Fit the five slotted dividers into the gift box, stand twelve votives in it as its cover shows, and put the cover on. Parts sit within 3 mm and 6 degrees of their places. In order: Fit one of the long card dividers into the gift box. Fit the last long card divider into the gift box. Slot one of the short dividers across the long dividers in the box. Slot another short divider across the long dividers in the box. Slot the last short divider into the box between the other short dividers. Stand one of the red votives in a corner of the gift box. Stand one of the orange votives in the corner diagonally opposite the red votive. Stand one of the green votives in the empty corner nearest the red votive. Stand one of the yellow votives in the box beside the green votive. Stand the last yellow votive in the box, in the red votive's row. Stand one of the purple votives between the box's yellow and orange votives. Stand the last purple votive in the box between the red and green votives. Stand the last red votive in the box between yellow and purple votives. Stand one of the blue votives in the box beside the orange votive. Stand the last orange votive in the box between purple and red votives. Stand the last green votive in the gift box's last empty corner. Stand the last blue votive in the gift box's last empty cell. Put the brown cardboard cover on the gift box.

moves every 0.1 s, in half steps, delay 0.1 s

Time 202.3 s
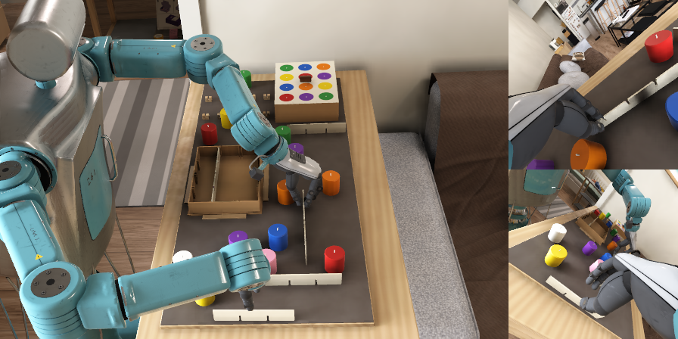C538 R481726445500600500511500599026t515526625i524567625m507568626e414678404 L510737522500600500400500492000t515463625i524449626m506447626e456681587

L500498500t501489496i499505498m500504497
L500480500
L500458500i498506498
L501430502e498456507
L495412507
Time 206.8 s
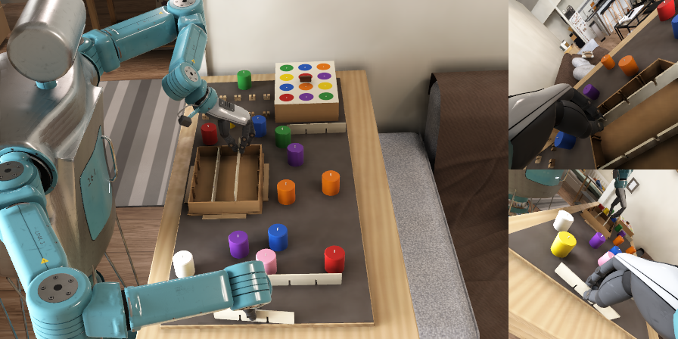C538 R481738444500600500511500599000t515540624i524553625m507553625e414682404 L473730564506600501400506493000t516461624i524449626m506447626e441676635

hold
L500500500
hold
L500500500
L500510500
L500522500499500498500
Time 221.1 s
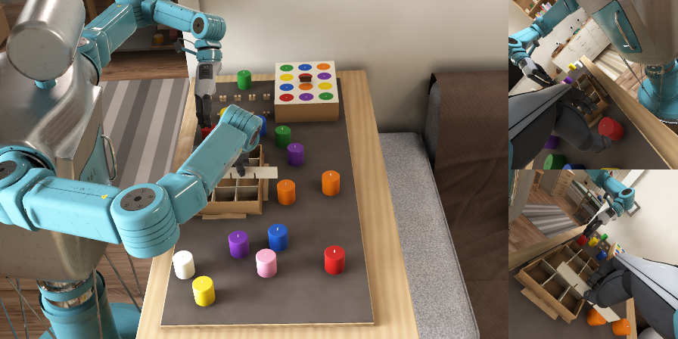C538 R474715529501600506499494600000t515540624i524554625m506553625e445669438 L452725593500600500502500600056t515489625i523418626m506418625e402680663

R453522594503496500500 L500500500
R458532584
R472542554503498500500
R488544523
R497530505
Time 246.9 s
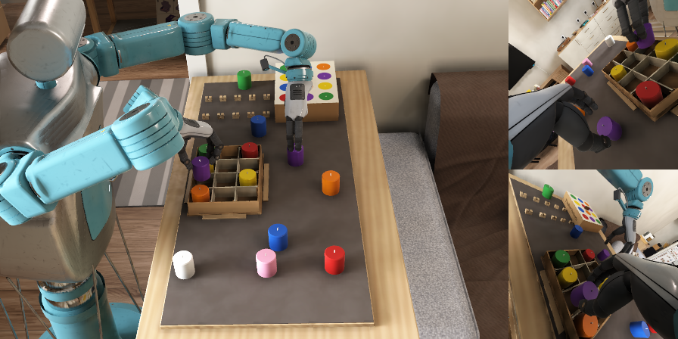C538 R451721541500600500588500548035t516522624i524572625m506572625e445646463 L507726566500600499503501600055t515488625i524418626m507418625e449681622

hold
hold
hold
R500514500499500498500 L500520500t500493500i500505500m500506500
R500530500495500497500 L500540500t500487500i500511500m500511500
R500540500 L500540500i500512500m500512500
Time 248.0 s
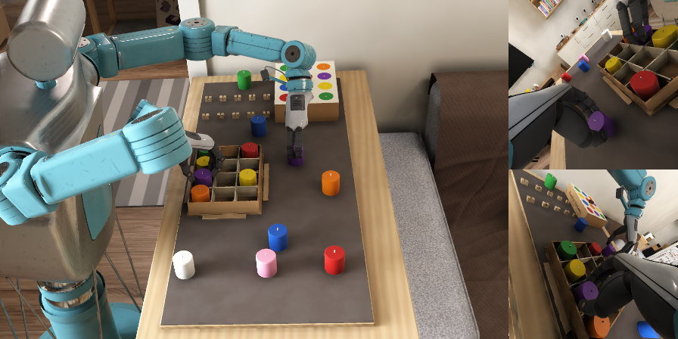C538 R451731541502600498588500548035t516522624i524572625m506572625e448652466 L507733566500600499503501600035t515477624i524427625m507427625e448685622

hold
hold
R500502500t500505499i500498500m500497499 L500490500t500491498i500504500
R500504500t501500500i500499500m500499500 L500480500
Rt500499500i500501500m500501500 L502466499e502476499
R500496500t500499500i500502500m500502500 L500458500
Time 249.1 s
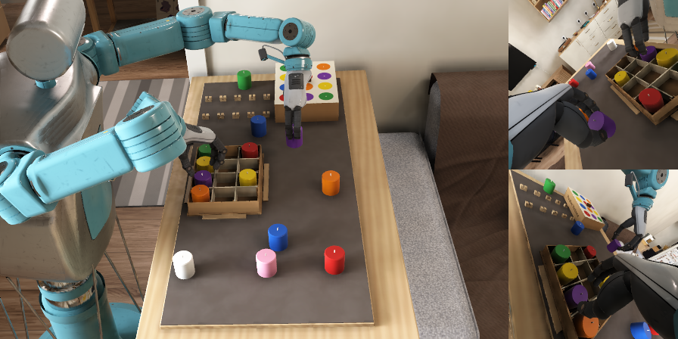C538 R456722537502600498586500551049t516516624i524579625m507580626e444647455 L505715566500600499503501600034t515477624i524428625m507427625e447676625

R581480425500484500500 L440476503
R581490425500484500500 L433488504
R582496424500484500500 L431494505
R581498422500482500500 L430498504e466496547
R582498424500482500500e479522453 L430502504e466492541
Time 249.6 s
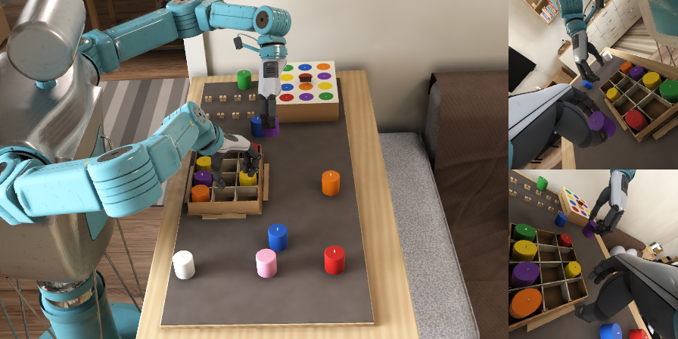C538 R477718518501600499578500563055t516512624i524582625m507583626e437652433 L489710567501600500503500600034t515477624i524428625m507427625e439675638

R582498424500482500500 L430502504
R582500424500484500500 L432506502
R582502424500484500500 L434514503
R582502424500482500500 L440522503
R581504422499482498500 L456534503
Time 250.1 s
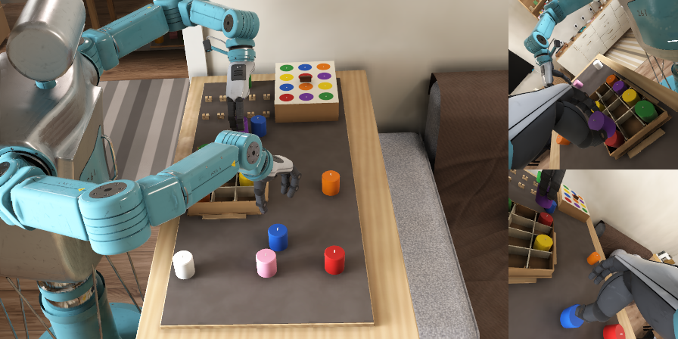C538 R501718495500600500566500575055t516512624i524582625m507583626e436662426 L469713567501600500503500600034t515477624i524428625m507427625e430676647

R579508423499482498500 L473544502
R582514427499482498500 L490540501
R577520430500484500500 L497528500
R557528447500488500500 L500514500
R534534466499492498500
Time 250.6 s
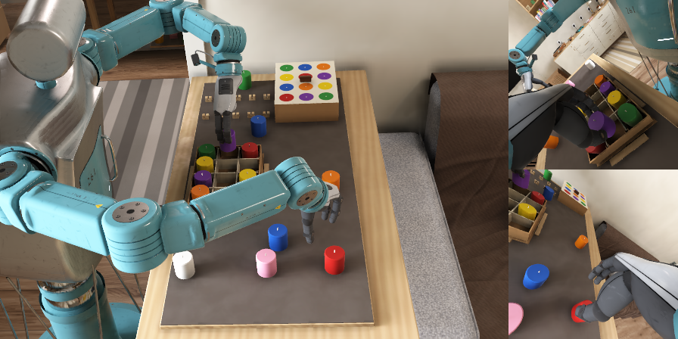C538 R519722479499600501555500583055t516512624i524582625m507583626e443674433 L466721567500600500503500600034t515477624i524428625m507427625e428679649

R517522483e507508515
R506508495499498498500
hold
hold
R500520500t500505500i499497500m500497500 L500514500498500501500
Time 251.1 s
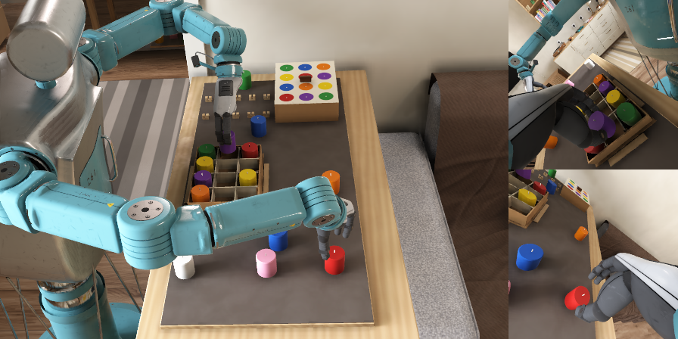C538 R523725476500600500552500585055t516512624i524582625m507583626e444675435 L465722568500600499503501600034t515477624i524428625m507427625e428679649

R500540500t500510500i499491500m500491500 L500530500497500503500
R500540500t499512500i500488500m500488500 L501538502
R500526500t500502500i500499500m500499499 L501536502e498508501
Rt500505499i500499500m500498499 L500528500
Rt501509499i499497500m500497499 L500520500
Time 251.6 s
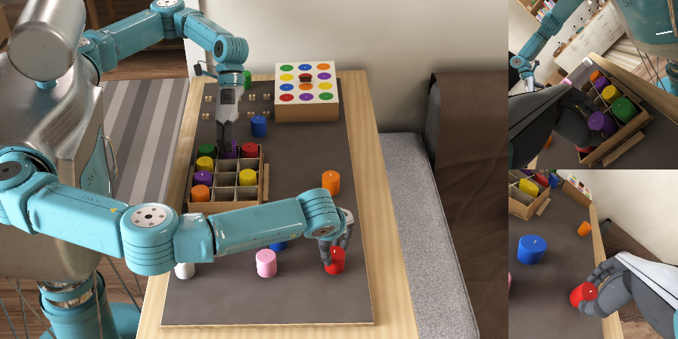C538 R523733476500600500553500585039t515520624i524574625m507575625e444679435 L466729568499600498503502600034t515477624i524428625m507427625e427682649

Rt501510498i500495499m500495499
R500500500t500509498i500495499m500495499 L500504500t501492499i499505499
Rt500509498i500495499m500494499
hold
R500498500 Lt501493499i500504499m500503499
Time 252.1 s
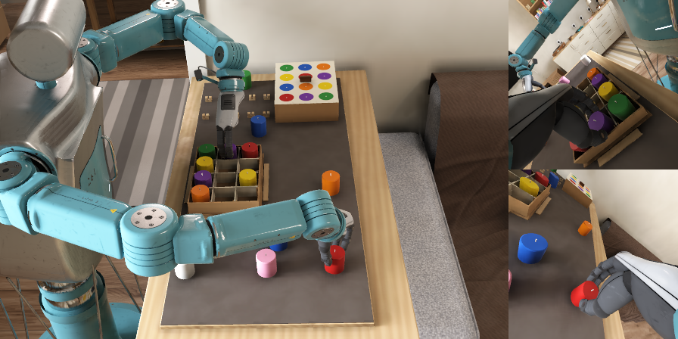C538 R523733476500600500553500585034t515523624i524572625m507573625e444679435 L466732568499600498503502600035t515477624i524428625m507428625e427683649

R500482500 Lt500498500i500501500m500501500
R500462500 L500500500t500501500i500499500m500499500
R500434500 Li500498500m500498500
R495416504e494452499 L500498500t500502500i500498500m500498500
R478418524 L500476500500498500500t500502500i500497500m500497500
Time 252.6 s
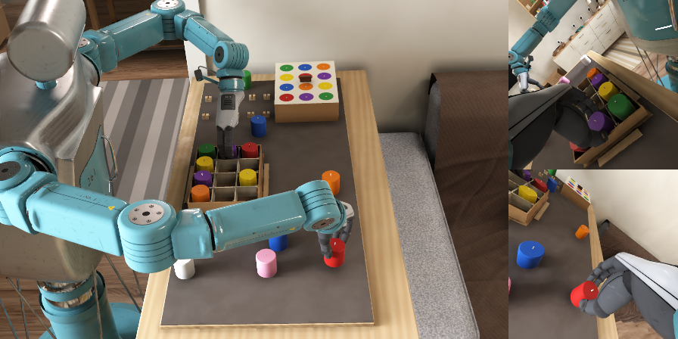C538 R522723476500600500553500585034t515523624i524572625m507573625e444673435 L466732568499600498503502600038t515479624i524426625m507426625e427683649

R457436549 L503452503500494500500t500506500i500495500m500495500
R441460567 L508444516500482500500t500509500i500493500m500493500
R432478575500500500500 L520450533501468502500
R427490581 L528464549501462502500
R427494581e486468493 L533480558502462499500
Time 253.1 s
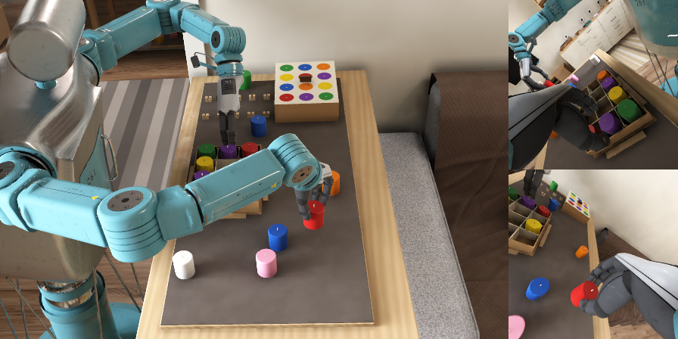C538 R509710491501600500553500585034t515523624i524572625m507573625e439663429 L468720572499600498486502599054t515488625i524419625m507418625e423678653

R429498580e491466502 L537492563502462499500
R429498580502500499500 L540496563502462499500
R429500580 L540500563502462499500
R429500580 L538504562502462499500i500499500
R429502580e507462536 L534516560501462502500
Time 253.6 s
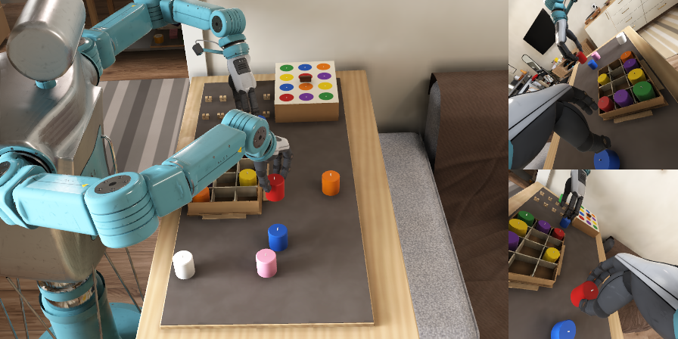C538 R490710512502600500553499585034t515523624i524572625m507573625e438655432 L478718589500600499453501588055t515489625i524418625m507418625e414678658

R429504580 L531528553501464502500
R429506580500500500500 L521532535502470499500
R430512579 L508530516502480499500
R434522573 L503520503502490499500
R440536566 L501508502
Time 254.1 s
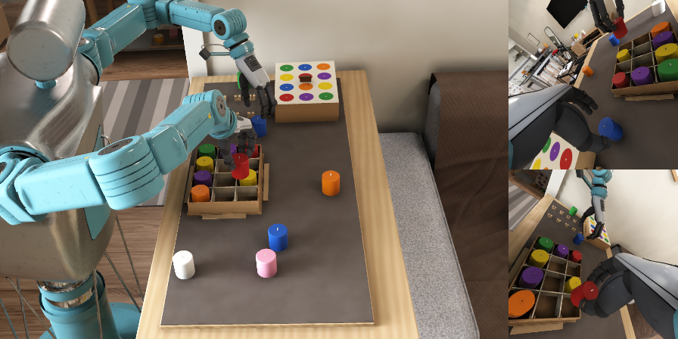C538 R471712533502600500553499585034t515523624i524572625m507573625e440646445 L484725598499600500432500573056t515489624i524418625m507418625e411679659

R462544542e516502544
R484544518e513512525
R497528503e508512506
Re503506500
hold
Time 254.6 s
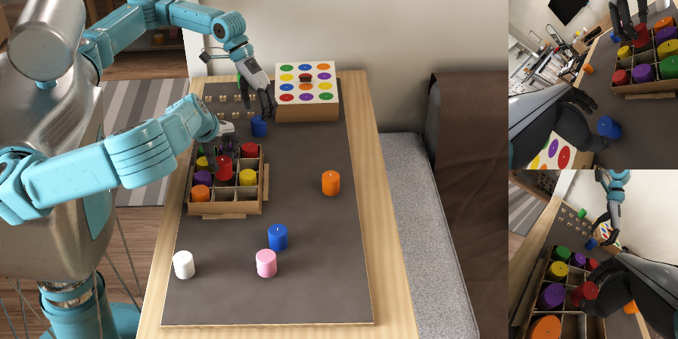C538 R464721540502600500553499585034t515523624i524572625m507573625e443648452 L484726599500600500431500573056t515489624i524418625m507418625e411680660

hold
R501514502500500497500 L500522500t500497500i500503500m500503500e500498500
R501530502 L500540500t500491500i500509500m500508500
R501540502 L500538500t500488500i500512500m500512500
R500538500 L500526500t500493500i500507500m500507500
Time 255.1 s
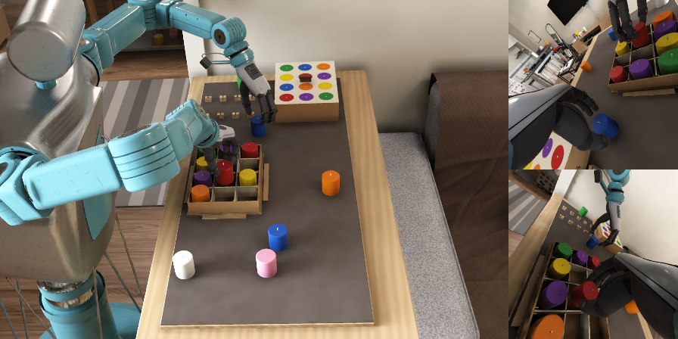C538 R465727541503600500553498585034t515523624i524572625m507573625e445651452 L484731599500600500431500573041t515482625i524426625m507425625e411680660

R500528500 L499512498i499501500m500501500
R500520500 Lt501495499i499501500m500501499
R500510500 Lt501492498i499503499m499503498
hold
Lt501491498i500506499m500506499
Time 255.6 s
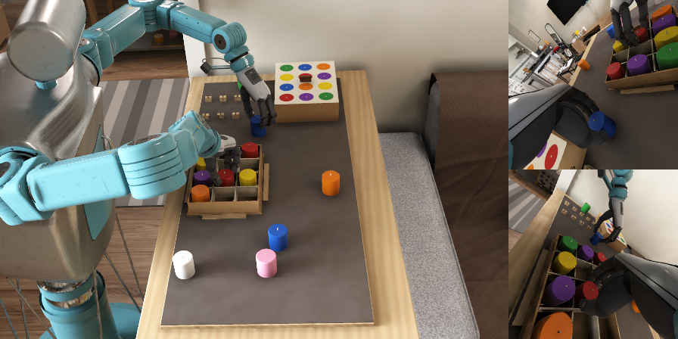C538 R464731541503600500553498585034t515523624i524572625m507573625e446654453 L484733598500600500432500573036t515478624i523427625m506427624e411681660

hold
R500500500t501507499i499497500m500496499 L501498502t500491499
R500502500t500502500i500499500m500499500 L501484502
R500504500t500499500i500501500m500501500 L500468500
Rt500499500i500501500 L499446498
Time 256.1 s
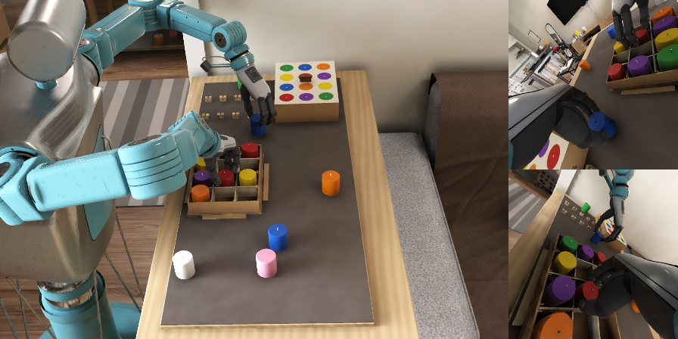C538 R464732541503600500553498585036t515522624i524573625m507574625e446655453 L484730599500600500432500573035t515479624i524429625m507428625e411680660

R500498500t500498500i500502500m500502500 L499428496
R500476500t500498500i500503500m500503500e491478502 L495422481
R506454498t500494500i500506500m500506500e483460496 L491428461
R531442490500504500500t500492500i500507500m500507500 L483448436
R559444480500510500500t500493500m500505500 L476474418
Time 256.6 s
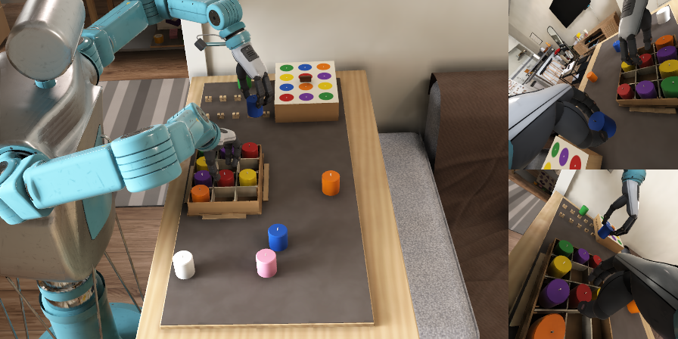C538 R467724540503600500554498584048t515516624i524579625m507580625e444649452 L482713591500600500431500573035t515479624i524429625m507428625e415675658

R580452475500512500500t500495500 L476486408e541478474
R589468473501510502500 L474492407498500501500
R595480470501510502500i500501500 L474496407
R598488468498512501500 L474502407
R599488469498512501500 L473500408
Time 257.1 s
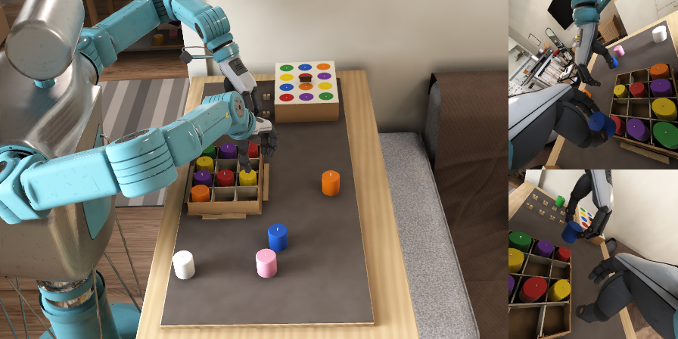C538 R491716532501600500562499578055t515512624i524582625m507582625e444652449 L475711566499600500431500573035t515479624i524429625m507428625e427671649

R598488471500510500500 L473498408
R598492468500510500500e515530521 L473500408e555480438
R598496468500512500500e517528530 L474504407e553480435
R595504470500512500500e519536539 L474508410e550486429
R589510473500510497500e519540544 L475512411e548490426
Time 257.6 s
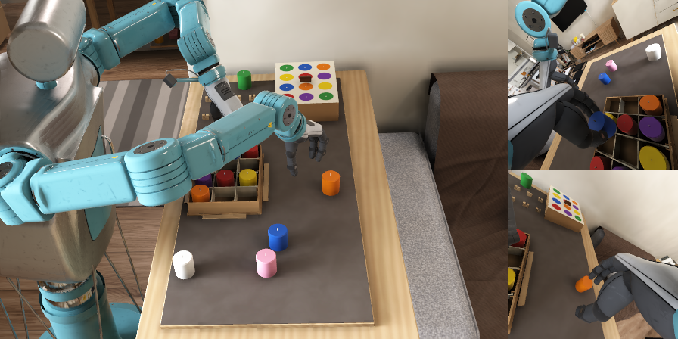C538 R518714524499600500570500571056t515512624i524582625m507582625e449661456 L468712539499600500431500573035t515479624i524429625m507428625e442667632

R564524480500508497500 L476526418
R537532488499506498500 L479540431
R516522494500504500500 L488544461
L497540487
L499524498
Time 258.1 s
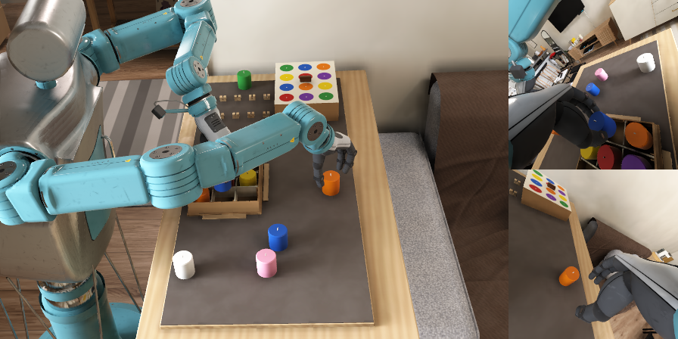C538 R526719521500600500573500569056t515512624i524582625m507582625e451667462 L464721528499600500431500573035t515479624i524429625m507428625e449670619

R500500500
L500500500
hold
L500502500
L500514500
L500528500502500499500
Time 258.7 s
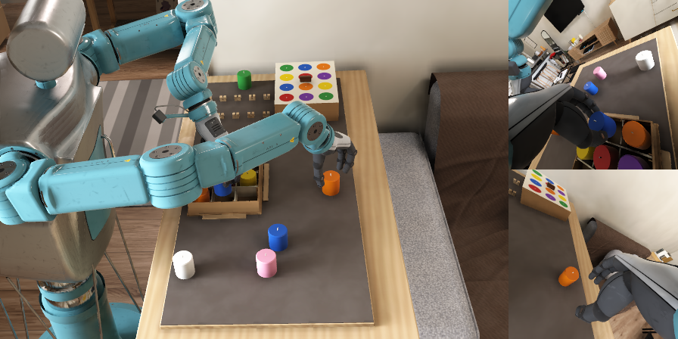C538 R526719521500600500573500569056t515512624i524582625m507582625e451667462 L464722527500600500431500573035t515479624i524429625m507428625e450672619

L500536500
L500536500
L500530500
L500520500
L500510500
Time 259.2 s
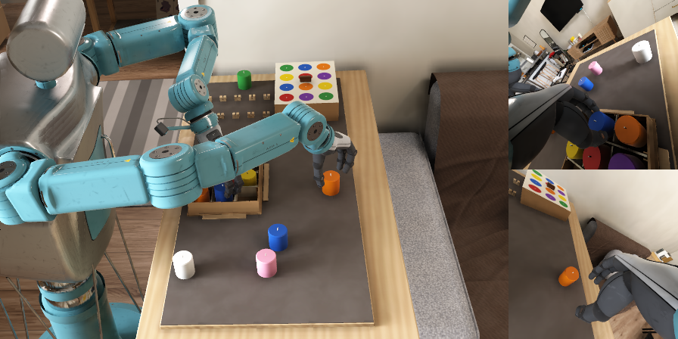C538 R526719521500600500573500569056t515512624i524582625m507582625e451667462 L464731527500600500431500573035t515479624i524429625m507428625e450677619

hold
L500500500
hold
R501500504 Lt501493498i499503499m500503499
R501504520 L500502500t500498500i500501500m500501500
R502508540 Lt500501500i500499500m500499500
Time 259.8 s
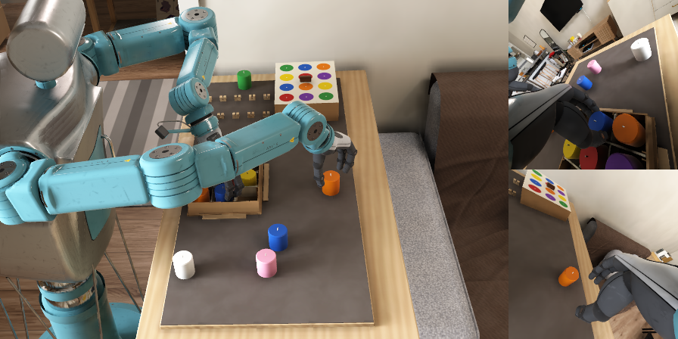C538 R526719522500600500573500569056t515512624i524582625m507582625e451667463 L464731527500600500431500573035t515479624i524428625m507428625e450677619

R500512560 L500502500t500501500i500499500m500499500
R502516568 L500496500t500501500i500498500m500498500
R502524553 L500474503500498500500t500502500i500497500m500497500e498476501
R500528528 L501450510500494500500t500506500i500494500m500494500
R501518507 L503446541500486500500t500508500i500492500m500492500
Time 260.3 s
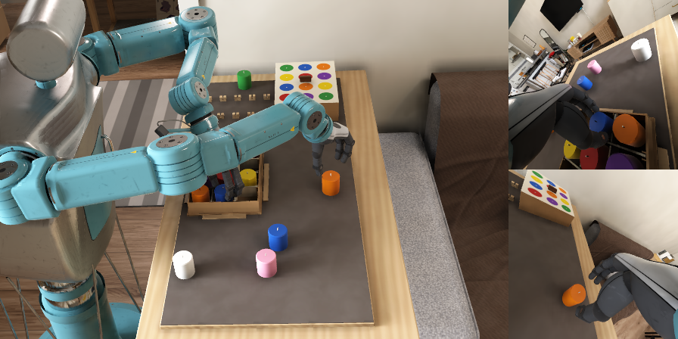C538 R526724536500600500573500569056t515512624i524582625m507582625e452672476 L464728528500600500431500572041t515481624i524425625m507425625e450673619

R500508503 L506454579500476500500
L508470603500470500500
L507482609500468500500e444490586
L507490609501470502500e437494584
L508494610501470502500e432502578
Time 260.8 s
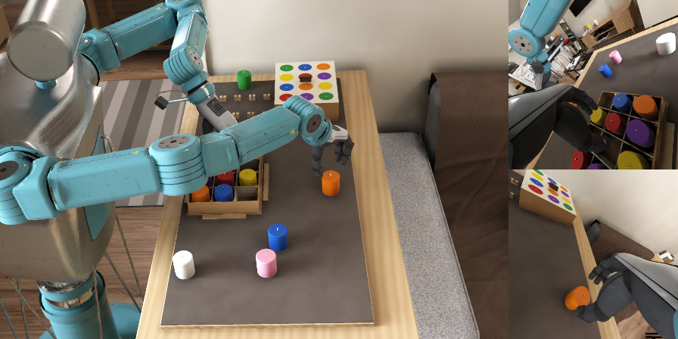C538 R526725537500600500573500569056t515512624i524582625m507582625e452673476 L466719550500600500416501554055t514489624i524418625m507418625e437670640

L508498610501470502500e426506574
L508498610502468499500
L508496610502468499500
L508498610501470502500
L508500610501470502500
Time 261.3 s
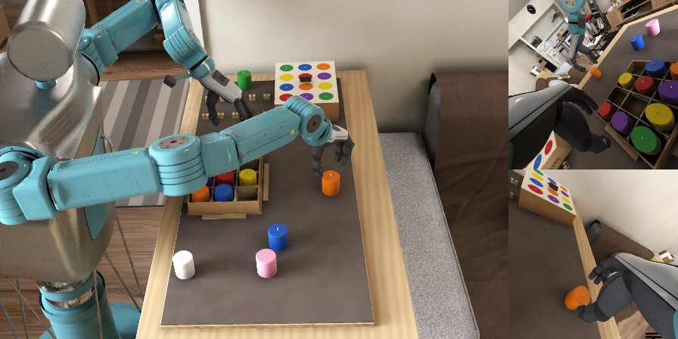C538 R526725537500600500573500569056t515512624i524582625m507582625e452673476 L468718580500600500404500528056t514489624i524418625m507418625e416673657

L508500610500470500500
L508500610500468500500
L508500610501468502500
L508500610503470500500
L508502610502470499500
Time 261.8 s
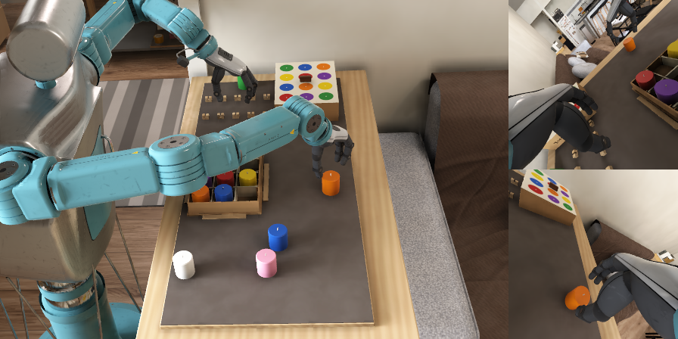C538 R526725537500600500573500569056t515512624i524582625m507582625e452673476 L470718609499600500400499500056t514489624i524418625m507418625e395677665

L508504610500470500500
L508504610500468500500
L508504610502468499500
L507508609502470499500
L509514607500470500500
